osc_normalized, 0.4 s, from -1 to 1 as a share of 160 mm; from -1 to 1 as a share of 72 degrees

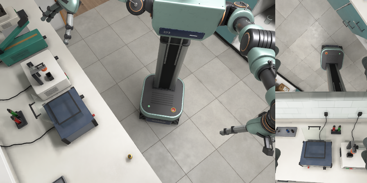R 391 -498 610, 58 -47 -67, -64 -77 -2, 126, tips 0 -75 146, 12 74 147, -12 74 147. L 658 237 503, 0 0 -100, 0 -100 0, 126, tips 0 75 145, 12 -74 147, -12 -74 147. Camera 885 -102 1213, -42 -7 -90, -16 99 0

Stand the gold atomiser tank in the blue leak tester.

[0.024, 0.019, -0.037, 0.001, 0.001, 0.013, -0.74, 0.000, 0.076, 0.000, 0.000, -0.076, 0.000, 0.000, -0.076, 0.000, 0.003, 0.001, -0.002, 0.000, 0.000, 0.000, -1.00, 0.000, 0.000, 0.000, 0.000, 0.000, 0.000, 0.000, 0.000, 0.000]
